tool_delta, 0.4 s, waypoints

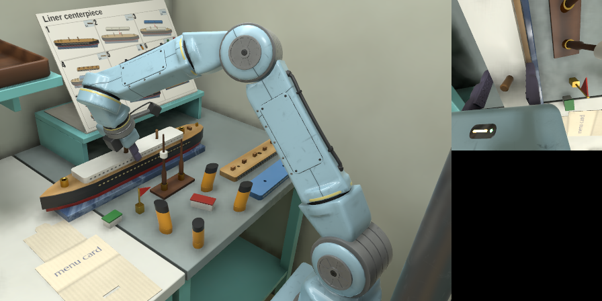R -188 492 821, 25 92 30, 78 -1 -63, 56. Camera 571, 3 49 87, 100 -6 0

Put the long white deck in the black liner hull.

R499500502500500500490
